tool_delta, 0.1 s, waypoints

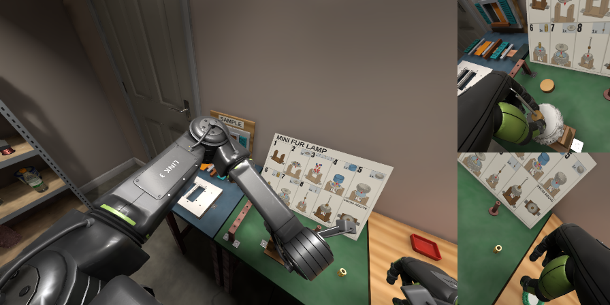R 375 467 100, -1 100 0, 40 1 92, 14, tips 15 26 124, 15 67 126, 6 44 74, -10 40 66, -21 39 59. L 176 495 239, 27 96 7, 25 0 -97, 5, tips 15 -32 124, 15 -60 126, 7 -44 74, -10 -40 66, -21 -39 59. Base. Camera 634, 0 61 80, 100 0 0

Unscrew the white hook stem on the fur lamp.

R499500500500500500499t500500500i499501500m500500500r500500500l501500500 L500500501512500456495t501486495i502514495m500500496r500500496l500500498 B500500500
